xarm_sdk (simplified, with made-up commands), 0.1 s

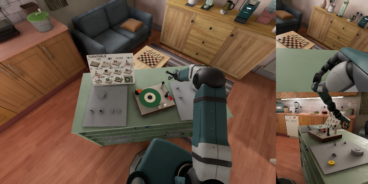R 688 310 122, 1 35 -94, 100 -2 0, 9, tips 15 30 124, 15 64 125, 6 45 63. Base. Head 32 58. Camera -1 210 903, 45 28 -85, 53 -85 0
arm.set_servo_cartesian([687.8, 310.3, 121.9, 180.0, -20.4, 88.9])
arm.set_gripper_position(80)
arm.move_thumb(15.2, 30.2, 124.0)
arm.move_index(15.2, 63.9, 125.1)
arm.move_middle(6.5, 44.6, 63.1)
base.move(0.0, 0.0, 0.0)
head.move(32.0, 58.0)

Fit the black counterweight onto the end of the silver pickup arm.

arm.set_servo_cartesian([681.0, 324.0, 125.1, 185.1, -25.0, 80.4])
arm.set_gripper_position(0)
arm.move_thumb(16.2, 37.6, 122.5)
arm.move_index(16.7, 56.3, 123.3)
arm.move_middle(6.5, 44.7, 63.1)
head.move(32.2, 58.0)
